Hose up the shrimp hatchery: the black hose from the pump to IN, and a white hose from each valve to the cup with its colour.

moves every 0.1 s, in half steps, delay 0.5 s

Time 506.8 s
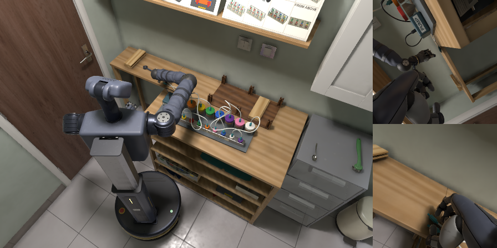C555 R443824584485597519550491586010t518529606i518565608m507543574r490540566l478539560e496751504 L388811509445516582417500444015t517474606i517432608m507456574r490460566l479461559e316809464

R531502493500504498500 L506500501 B500500508
R525500495500504500500 L506500501500502500500 B500500506
R520500496500504500500 L506500501500502500500
R518500497 L506500501500502500500
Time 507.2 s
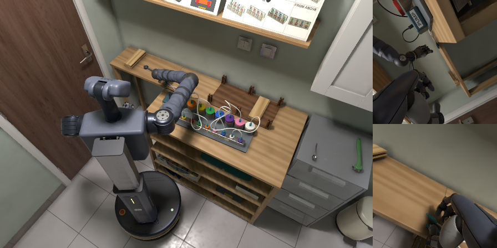C555 R444824584485597519550491586010t518529606i518565608m507543574r490540566l478539560e498750505 L385811508443515580419500442015t517474606i517432608m507456574r490460566l479461559e314809460

R513500495500502500500 L507498503500502500500
R507500497500502500500 L506498501500502500500
R504500499 L504500501
hold
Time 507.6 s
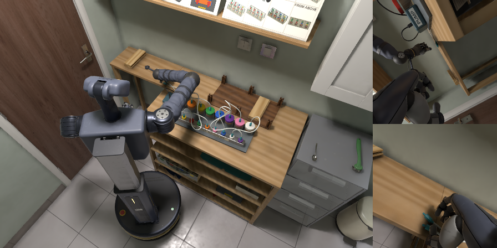C555 R447824583485597519552491585010t518529606i518565608m507543574r490540566l478539560e500750505 L384811508442516580419500441015t517474606i517432608m507456574r490460566l479461559e314809459

hold
hold
R498510513494492501500
R495522525486482503500
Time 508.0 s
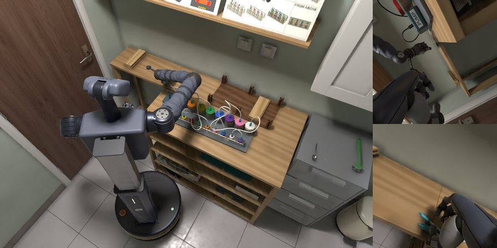C555 R449824583485597519553491585010t518529606i518565608m507543574r490540566l478539560e501750505 L386811508443516581418500442015t517474606i517432608m507456574r490460566l479461559e315809459

R492530534482476503500
R491534536482474503500
R492538532484476503500
R492538524488480502500
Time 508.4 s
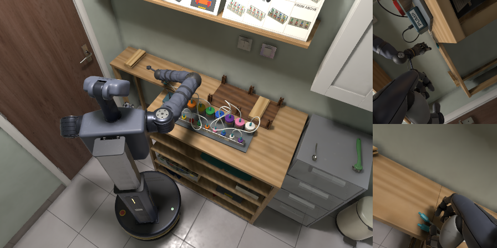C555 R449825584484598516549494587010t518529606i518565608m507543574r490540566l478539560e501750505 L386811508443516581418500442015t517474606i517432608m507456574r490460566l479461559e315809459

R497528517494488501500
R502516510
R506506509500498500500
R514506509500502498500
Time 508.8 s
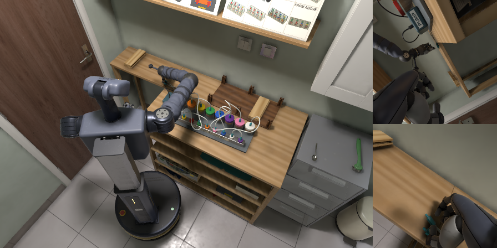C555 R447833591480598500533507594010t518529606i518565608m507543574r490540566l478539560e495754507 L386811509443516581418500442015t517474606i517432608m507456574r490460566l479461559e315809459

R516506511500512500500
R518506509500522500500e491498504
R517504503500536500500t499500501e485494507
R518506498500546498500
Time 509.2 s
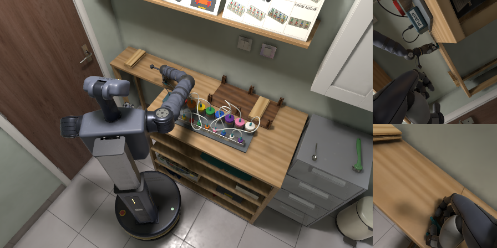C555 R447836593480598497529509595010t518529606i518565608m507543574r490540566l478539560e492757508 L386811508443516581418500442015t517474606i517432608m507456574r490460566l479461559e315809459

R520506496502550498500
R517508495502548500500
R513508495500538500500
R511506496500528498500
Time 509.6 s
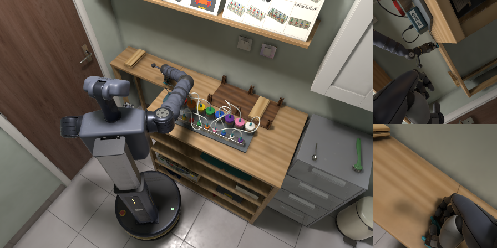C555 R451837595480598500548509587011t518528607i518565608m507543574r490540566l478539560e490757509 L386811508443516581418500442015t517474606i517432608m507456574r490460566l479461559e315809459

R506506497500516498500t499501499
hold
R500504498
hold
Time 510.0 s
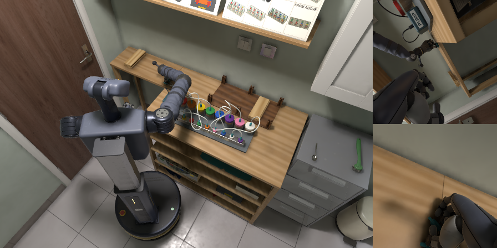C555 R455837594481598507572510569011t518528607i518565608m507543574r490540566l478539560e486758510 L386811508443516581418500442015t517474606i517432608m507456574r490460566l479461559e315809459

Ri499499500
R500504492t500504500i500495500
R504504481500500500500
R506504478t500504500i501495500
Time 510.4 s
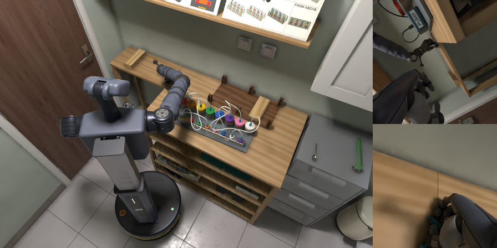C555 R455837594481598507575510565010t517529606i518565608m507543574r490540566l478539560e485758510 L386811508443516581418500442015t517474606i517432608m507456574r490460566l479461559e315809459

Ri501495500
Rt500501499i500497499m500500499r500500499l500500499
Rt501508495i501491494m500500497r500500497l501500497
Rt502515491i503486490
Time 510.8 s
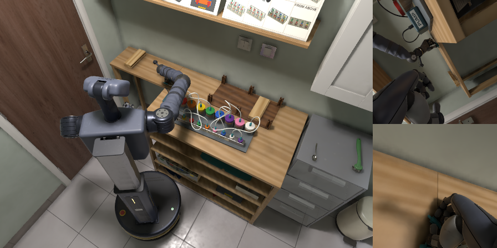C555 R455838592481598507575510565004t518533606i518561607m507543574r490540566l478539560e487758509 L386811508443516581418500442015t517474606i517432608m507456574r490460566l479461559e315809459

Rt502515492i503486491m500500497r500500497l501501497
Rt502516492i503484491m500500497r500500497
Rt502513494i503487493l500500498
Rt501505498i501495498m500500501r500500501l500499500
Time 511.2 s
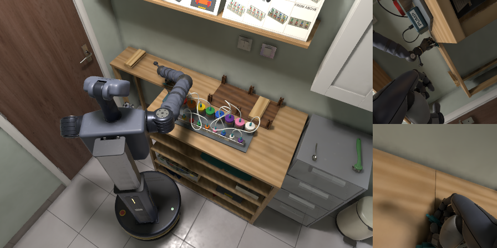C555 R456838591481598507575510565001t518534605i519558607m507543572r490540564l479539558e488758509 L386811509443516581418500442015t517474606i517432608m507456574r490460566l479461559e315809459

Rt500499499i500501499l500500501
R502500498t500498500i500502499m500500502l500500502
R503500495t500496501i500502499e504492499
R503500495t500496500i500503500
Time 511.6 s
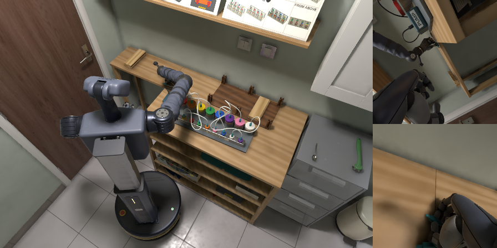C555 R456838591481598507575510565000t518535605i518557607m507543569r490540562l479540555e488758509 L386811508443516581418500442015t517474606i517432608m507456574r490460566l479461559e315809459

hold
hold
R502500500
hold
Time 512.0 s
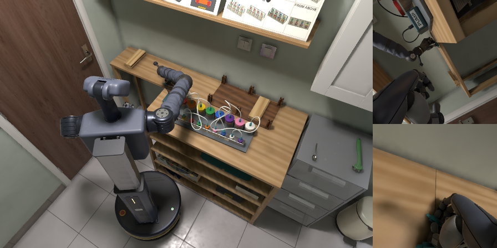C555 R456838590481598507575509565005t518532605i518560606m507543571r490540563l478540557e489757509 L386811509443516581418500442015t517474606i517432608m507456574r490460566l479461559e315809459

hold
Rt500503502i500497501m499500503r500500503l500499502
Ri500496501
Rt500504501i500496501m500500502
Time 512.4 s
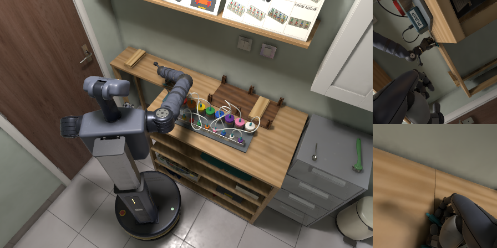C555 R456838590481598507575510565008t518530605i518563607m507543571r490540563l478540557e489757509 L386811509443516581418500442015t517474606i517432608m507456574r490460566l479461559e315809459

Rt500503500i500495500
Rt500502499i500497499
Rt501508495i502491494m500500498r500500498l501501498
Rt502515491i503486490m500500497r500500497
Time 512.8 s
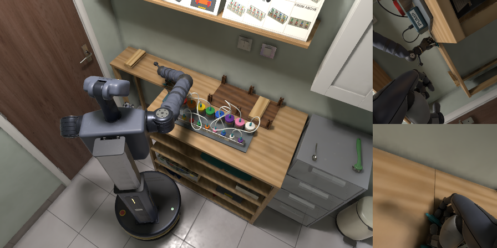C555 R456838590481598507575509565005t518532606i518560608m506543574r490540566l478539559e489757509 L386811508443516581418500442015t517474606i517432608m507456574r490460566l479461559e315809459

Rt502516491i503485490m500500497r500500497l501501497
Rt502517492i503484491m500500497r500500497
Rt502516492m500500497r500500497l500500498
R500494500m500500497r500500497l500500498
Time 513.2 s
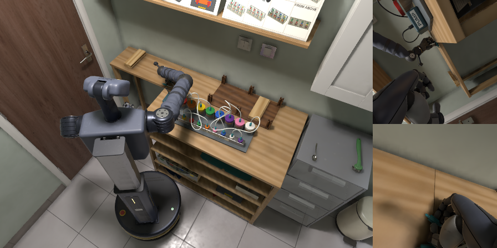C555 R456838590481598507575510565001t518534605i519558607m506543573r490540565l479539558e489757509 L386811508443516581418500442015t517474606i517432608m507456574r490460566l479461559e315809459

R500476498i504484489m500500497r500500497l500501498
R499456496502500502500
R495436493504498501500m500500497r500501497l500501498
R492422489506498501500e526456495
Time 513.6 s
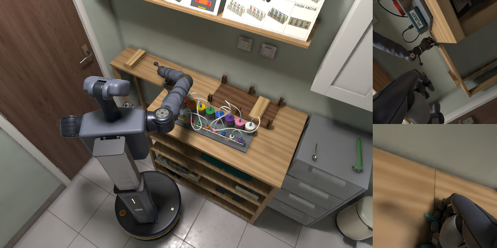C555 R456838590481598507575509565000t517535605i518557607m507543569r490540562l479540556e489757509 L386811508443516581418500442015t517474606i517432608m507456574r490460566l479461559e315809459

R489416488508498500500e527450493
R487418484508496500500m500501498r499501499l500501498e526450489
R484420483508496500500
R482420481509496502500
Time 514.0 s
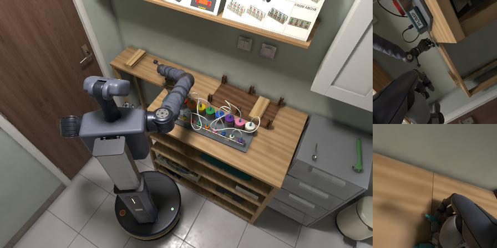C555 R456827589481598509575508566000t517535605i518557607m507543565r490541558l478541553e493752508 L386811509443516581418500442015t517474606i517432608m507456574r490460566l479461559e315809459

R478420480509498502500m500501499r500502499
R472422481509498502500
R464426483509500502500e499464496
R458428486509502504500e490464500
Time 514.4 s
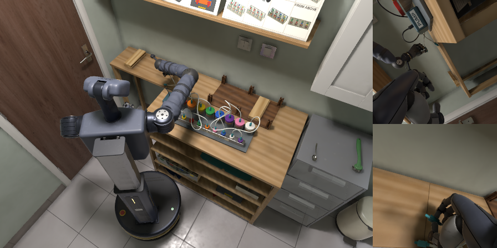C555 R453810586480597516573504568000t517535605i518557607m507544563r490542557l478542551e498742506 L386811509443516581418500442015t517474606i517432608m507456574r490460566l479461559e315810459

R455430487507502505500e486466501
R453434487507502505500e478470504
R449434488507504507500
R447436488505506507500
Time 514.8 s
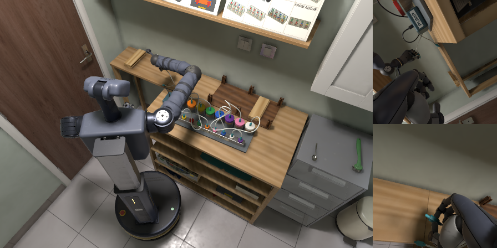C555 R447795583478595521573501569001t517535605i518557607m507545562r490543556l478542550e501735504 L386811509443516581418500442015t517474606i517432608m507456574r490460566l479461559e315809459

R449434488505504505500
R451432487505500505500
R455430487505498503500e475466499
R459428488505496503500e477462496
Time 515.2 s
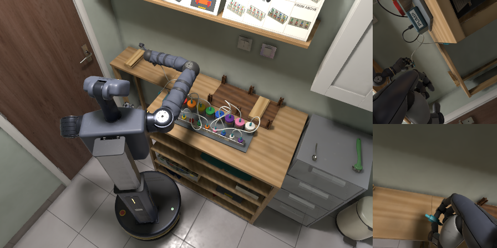C555 R436779580475593528574500567001t517535605i518557607m507545562r490543556l478542550e497728505 L386811508443516581418500442015t517474606i517432608m507456574r490460566l479461559e315809459

R463426487505492503500e484466493
R467424486503488504500e488468492
R471422485503486504500e494468489
R475420487503484504500
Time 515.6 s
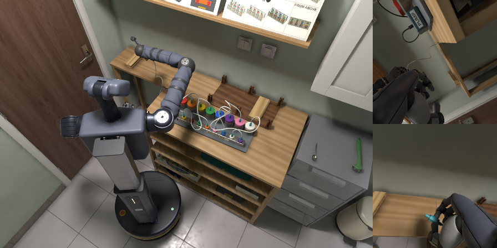C555 R425764577472591532575500567001t517535605i518557607m507545562r490543556l478542550e491722505 L386811509443516581418500442015t517474606i517432608m507456574r490460566l479461559e315809459

R477420486502484502500
R478420484500482502500
R480420481500482502500
R482420479500482502500e495468485
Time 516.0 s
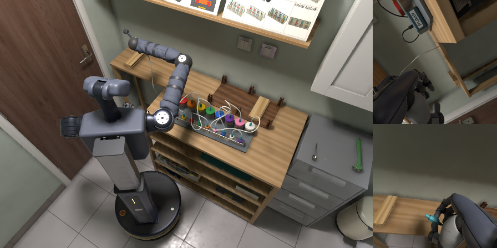C555 R418748574467589531568500573001t517535605i518557607m507545562r490543556l478542550e488715504 L386811509443516581418500442015t517474606i517432608m507456574r490460566l479461559e315809459

R479422476502484502500e491466483
R478424472502484500500e489468486
R477426468500486500500e487470486
R479426465500486500500
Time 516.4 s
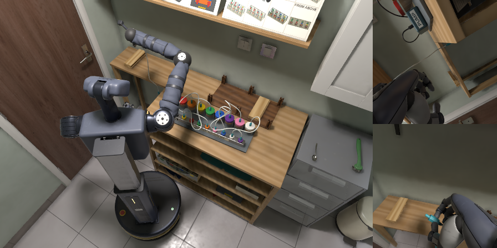C555 R414731571462588527558500581001t517535605i518557607m507545562r490543556l478542550e487709501 L386811509443516581418500442015t517474606i517432608m507456574r490460566l479461559e315809459

R478428461500488502500
R477432458500490500500
R476436452500492500500
R475442446500492500500
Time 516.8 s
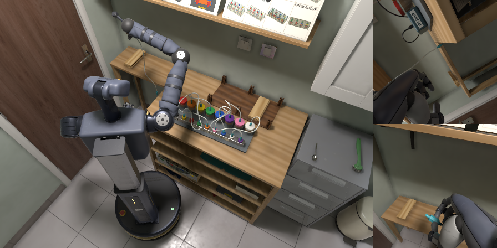C555 R409715564459588523549500587001t517535605i518557607m507545562r490543556l478542550e485702498 L386811509443516581418500442015t517474606i517432608m507456574r490460566l479461559e315809459

R473452436500492498500t503515492i504483488e485468476
R476462429500494498500e489468474
R477474423498496498500e491474477
R476486421497496496500e494478481
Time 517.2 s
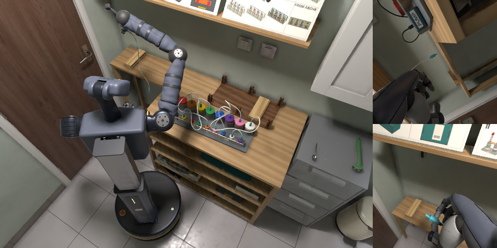C555 R404700555457588521543500590001t517535605i518557607m507545562r490543556l478542550e481696495 L386811509443516581418500442015t517474606i517432608m507456574r490460566l479461559e315809459

R478496421e495480483
R478502421499498496500e497482482
R480508420497498496500e495482483
R481512424497498496500
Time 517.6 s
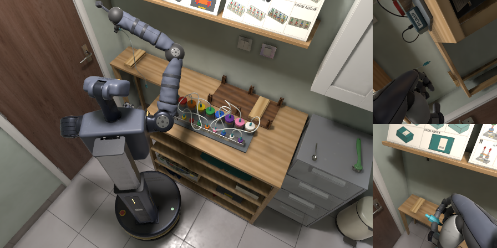C555 R399693539457588518539500592001t518535605i518557607m507545562r490543556l478542550e479690490 L386811508443516581418500442015t517474606i517432608m507456574r490460566l479461559e315809459

R485512436
R489510453e496484480
R495506476498500498500e499486484
hold
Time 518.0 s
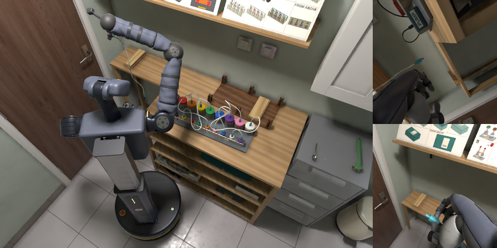C555 R395694525459590517538500593001t518535605i518557607m507545562r490543556l478542550e478686486 L386811509443516581418500442015t517474606i517432608m507456574r490460566l479461559e315809459

hold
hold
hold
hold
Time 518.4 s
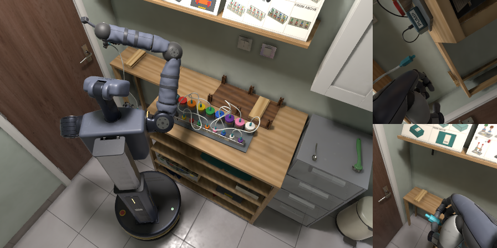C555 R392696514460590517537500593001t518535605i518557607m507545562r490543556l478542550e477683483 L386811508443516581418500442015t517474606i517432608m507456574r490460566l479461559e315809459

hold
hold
hold
hold
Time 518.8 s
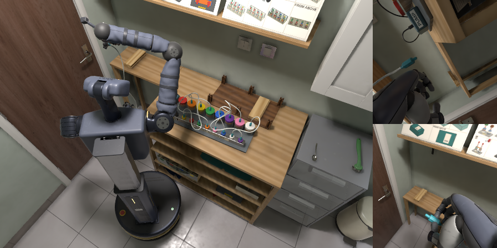C555 R393696514460590516537500593001t518535605i518557607m507545562r490543556l478542550e477683483 L386811509443516581418500442015t517474606i517432608m507456574r490460566l479461559e315809459

hold
hold
hold
hold
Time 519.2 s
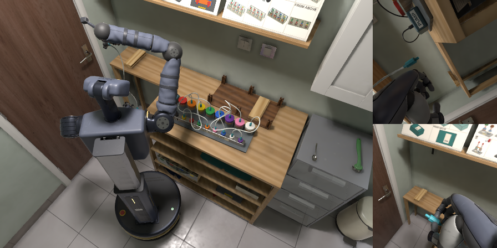C555 R393696514460590516537500593001t518535605i518557607m507545562r490543556l478542550e477683483 L386811509443516581418500442015t517474606i517432608m507456574r490460566l479461559e315809459

hold
hold
hold
hold
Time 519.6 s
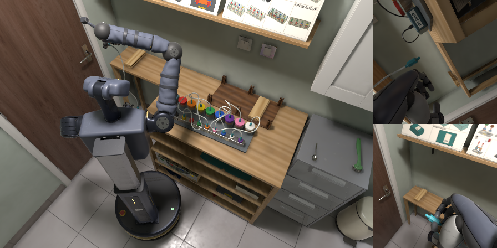C555 R393696514460590516537500593001t518535605i518557607m507545562r490543556l478542550e477683483 L386811508443516581418500442015t517474606i517432608m507456574r490460566l479461559e315809459

hold
hold
Rt503515493
hold
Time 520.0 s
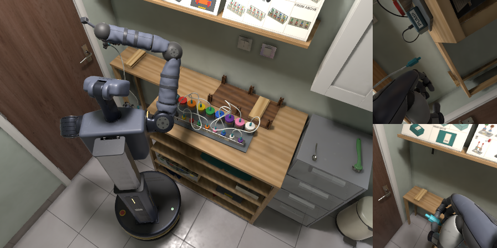C555 R393696514460590516537500593001t518535605i518557607m507545562r490543556l478542550e477683483 L386811508443516581418500442015t517474606i517432608m507456574r490460566l479461559e315809459

hold
hold
hold
hold
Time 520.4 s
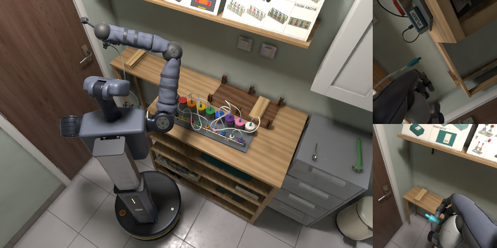C555 R393696514460590516537500593001t518535605i518557607m507545562r490543556l478542550e477683483 L386811508443516581418500442015t517474606i517432608m507456574r490460566l479461559e315809459

hold
L500500500500502500500t500499500i500501500
L502500498500510500500t500498500i500502499
L503498495500520500500t501492498i501508497m500500498r500500498l500500499
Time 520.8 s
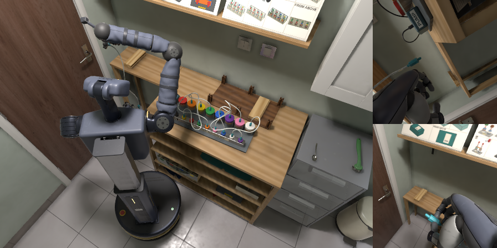C555 R393696514460590516537500593001t518535606i519557607m507545562r490543556l478542550e477683483 L386811508443516581418500442015t517474606i517432608m507456574r490460566l479461559e315809459

L505496493502530500500t500498499i500503499m499500500r499500500l500500501
L506494491502540502500t501493498i501507498m500500498r500500499l500499499
L508496488502550502500t500502501i500500501m500500501r500500501l500500501
L512494487502558500500i499497502r500500501e413418493
L513494485502562500500i499496502e418410490
L517494482504562499500e429416483
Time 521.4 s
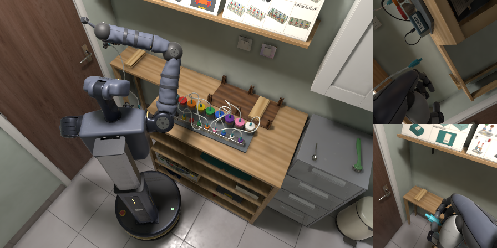C555 R393696514460590516537500593001t518535606i518557607m507545562r490543556l478542550e477683483 L387810508454515588411500454007t517469605i518437606m506457573r490460565l479461559e308805458

L526494479504562499500
L536494475504556499500
L551494470504532499500
L561494470
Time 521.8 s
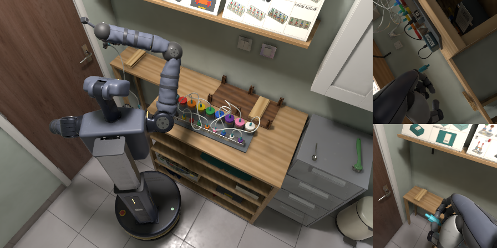C555 R392696514460590516537500593001t518535606i518557607m507545562r490543556l478542550e477683483 L391809506492513599400500492009t517471606i518435608m506457574r490460566l478461560e292790457

L558490474498502500500
L542488486496502503500
L521490494
Rt502515493i504483487 L506496497500502500500
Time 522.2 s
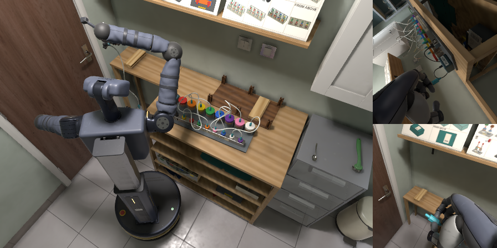C555 R392696514460590516537500593001t518535606i518557607m507545562r490543556l478542550e477683483 L398808501526510596403500526010t517471606i517435608m506457574r490460566l478461560e286782455

hold
L500500500
hold
hold
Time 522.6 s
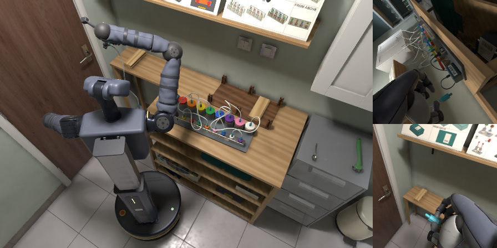C555 R393696514460590516537500593001t518535606i518557607m507545562r490543556l478542550e477683483 L409806496528512595404500528010t517471606i517435608m506457574r490460566l478461560e293787462

hold
hold
hold
hold
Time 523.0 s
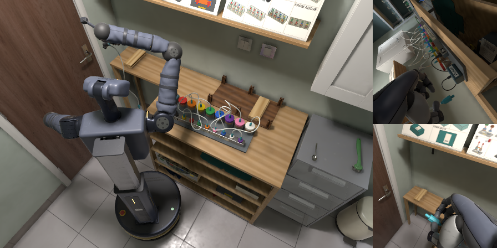C555 R392696514460590516537500593001t518535606i519557607m507545562r490543556l478542550e477683483 L409806496529511595404500529010t517471606i517435608m506457574r490460566l478461560e293787462

hold
hold
L502500512498500498500e504492511
L507500525495500497500
L511502535493500497500
